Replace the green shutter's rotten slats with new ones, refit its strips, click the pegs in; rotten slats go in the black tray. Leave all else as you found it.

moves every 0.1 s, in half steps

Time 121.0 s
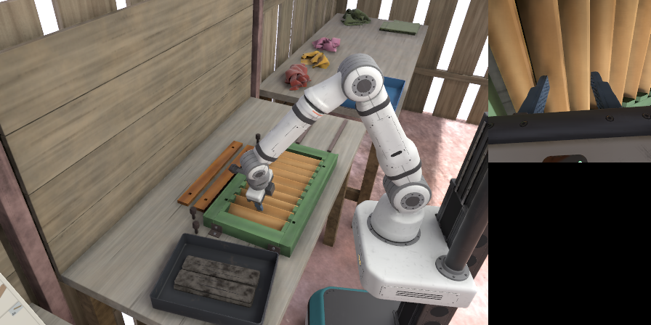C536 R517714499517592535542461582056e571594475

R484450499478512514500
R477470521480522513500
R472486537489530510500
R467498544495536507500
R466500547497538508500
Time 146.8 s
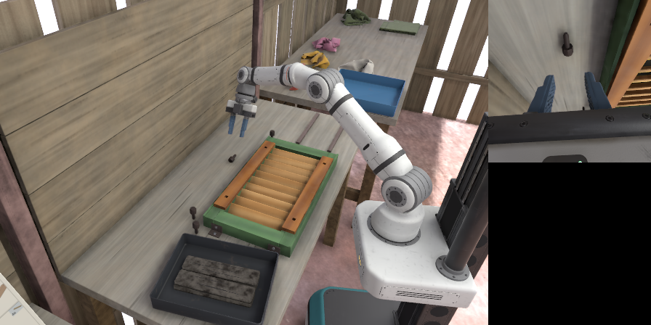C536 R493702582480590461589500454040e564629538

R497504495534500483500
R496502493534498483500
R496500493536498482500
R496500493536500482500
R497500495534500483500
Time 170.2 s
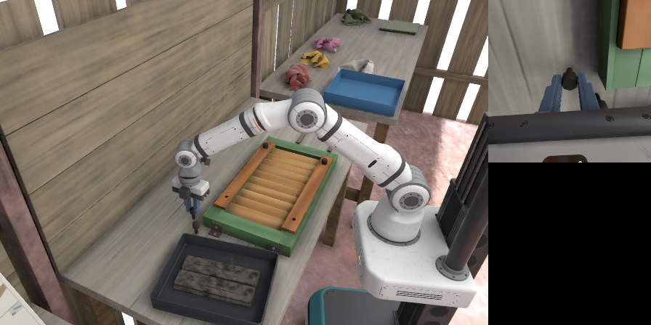C536 R457721491500600500589500454020e540622482

hold
hold
hold
R500486500
R500470500
R500444500
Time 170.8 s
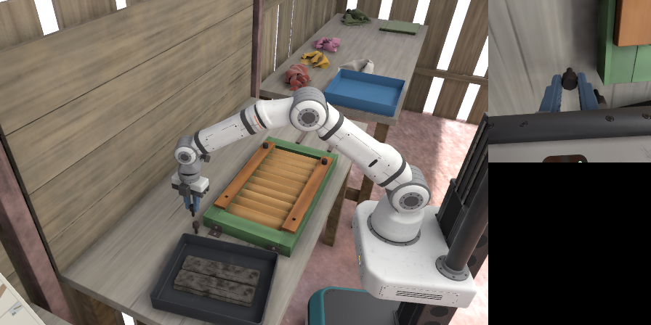C536 R457716491500600500589500454020e541620482

R505426502
R523420510
R544430520
R567456530
R582482537
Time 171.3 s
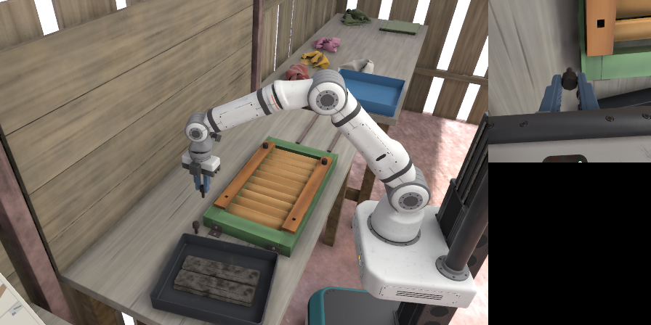C536 R469700496500600500589500454020e552608483

R585496537
R578500534
R558500524
R537500515
R517500507
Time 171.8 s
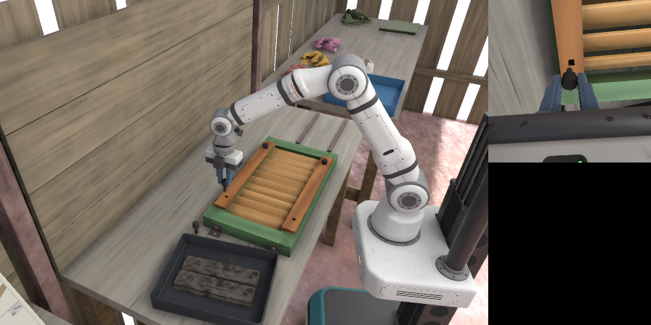C536 R484700503500600500589500454020e564599485

hold
hold
hold
R500514500
R502530499
R501536497
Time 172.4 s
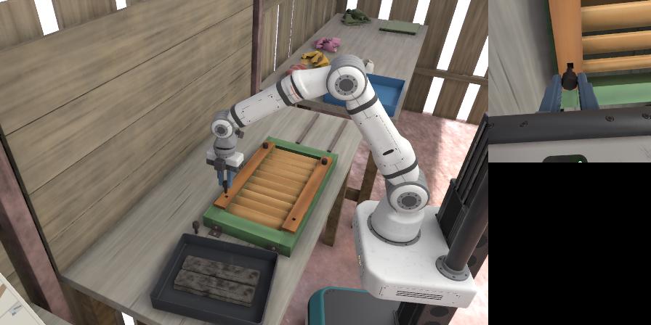C536 R485703503500600500589500454020e564599486

R501532497
R500528500
R500526500
R500528500
R502534499
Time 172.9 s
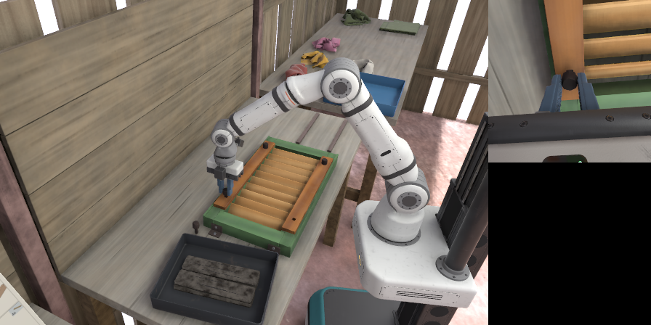C536 R485711503500600500589500454020e560602486

R502534499
R502534499
R502526499
hold
hold
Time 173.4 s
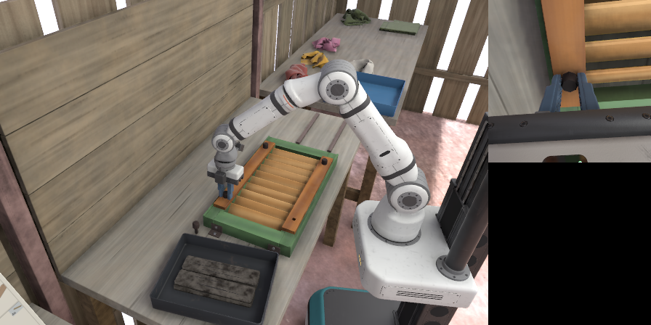C536 R485715503499600500589501454020e559603487

hold
R500512500
R500508500
R500502500
R500498500
hold
R500496500
hold
hold
R500496500500500500510
R500496500500500500509
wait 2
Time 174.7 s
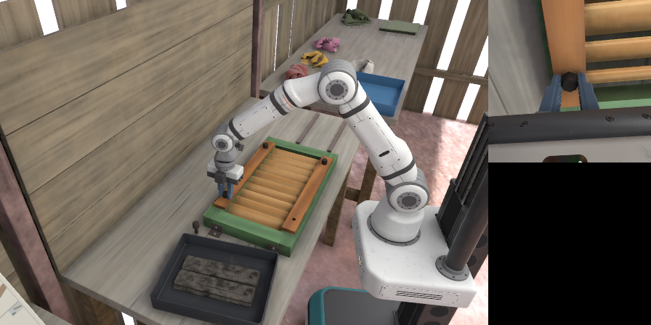C536 R485714503500600500589500455020e559603487

hold
hold
hold
hold
R502494499500500500511
